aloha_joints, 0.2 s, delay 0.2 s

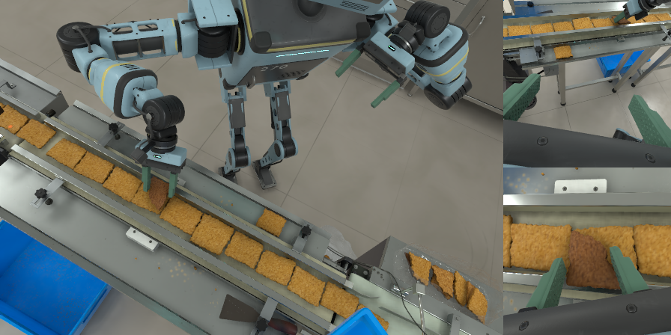R joints 114 94 -79 130 67 -80 -111, 439 -473 63, 44 -22 -87, -50 -87 -3, 55. L joints 111 28 -35 128 -90 89 24, 394 31 286, 28 -74 -61, -94 -33 -3, 110. Torso joints 350. Camera 844 -452 829, -46 26 -85, 30 95 12
[1.933, 0.492, -0.605, 2.242, -1.573, 1.552, 0.422, 1.00, 1.998, 1.634, -1.377, 2.272, 1.162, -1.396, -1.942, 0.50, 0.350]

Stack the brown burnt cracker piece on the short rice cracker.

[1.933, 0.492, -0.605, 2.242, -1.573, 1.552, 0.422, 1.00, 2.033, 1.501, -1.295, 2.280, 1.193, -1.527, -1.878, 0.47, 0.350]
